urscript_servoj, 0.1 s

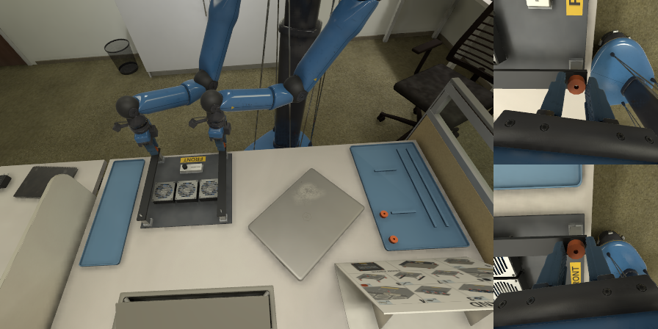R joints 27 24 86 0 -110 -147, 515 -442 845, 0 0 -100, -87 -49 0, 31. L joints -50 28 79 0 -108 151, 415 -179 847, -1 0 -100, -98 -20 1, 31. Torso joints 647. Base. Camera 953 156 1598, -52 -23 -83, -32 94 -6
servoj([0.4776, 0.4140, 1.5093, -0.0027, -1.9250, -2.5669]) # right
rq_move(172) # right
servoj([-0.8645, 0.4956, 1.3814, 0.0041, -1.8828, 2.6337]) # left
rq_move(172) # left
set_torso([0.647])
set_base([0.000, 0.000, 0.0000])

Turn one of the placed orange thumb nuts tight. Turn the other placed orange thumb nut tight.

rq_move(255) # right
rq_move(255) # left
set_base([0.000, 0.000, -0.0004])
